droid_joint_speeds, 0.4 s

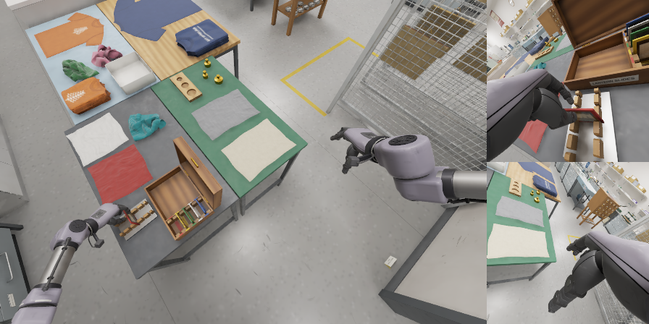R joints -41 128 129 19 -32 113, 482 -321 1237, 0 0 -100, 100 0 0, 96, tips 15 -12 123, 26 105 124, 5 106 125, -16 106 122, -40 102 103. L joints -12 45 75 88 -37 -56, 367 527 903, 7 -8 -99, -94 33 -9, 7, tips 15 -31 125, 22 -62 126, 5 -43 74, -11 -40 66, -27 -37 59. Torso joints 681. Base. Camera 220 -2 1772, 41 -1 -91, -3 -100 0

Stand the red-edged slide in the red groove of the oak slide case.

[0.00, 0.00, 0.00, 0.00, 0.00, 0.00, 0.00, 0.000, 0.000, 0.000, 0.000, 0.000, 0.000, 0.000, 0.000, 0.000, 0.000, 0.000, 0.000, 0.000, 0.000, 0.000, 0.11, -0.08, -0.18, 0.03, -0.04, -0.16, 0.93, 0.000, 0.000, 0.000, 0.000, 0.000, 0.000, 0.000, 0.000, 0.000, 0.000, 0.000, 0.000, 0.000, 0.000, 0.000, 0.000, 0.000, 0.000, 0.000]
